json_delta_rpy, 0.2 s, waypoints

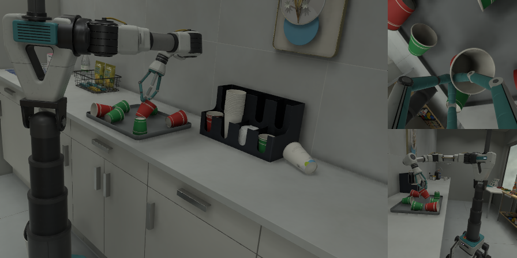R 532 -274 1030, -32 33 -89, -31 -92 -23, 0, tips 0 -6 198, 6 4 199, -6 3 198. Base. Camera -1255 -539 1486, 95 0 -31, 3 -100 8

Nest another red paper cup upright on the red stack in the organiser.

{"arm": {"position": {"x": -1.2, "y": 1.1, "z": 21.3}, "rotation": {"roll": 0.1, "pitch": 0.2, "yaw": 0.0}, "thumb": {"thumb_x": 0.0, "thumb_y": 2.0, "thumb_z": -0.4}, "index": {"index_x": -3.1, "index_y": -2.7, "index_z": -1.5}, "middle": {"middle_x": 2.8, "middle_y": -1.3, "middle_z": -1.0}}}
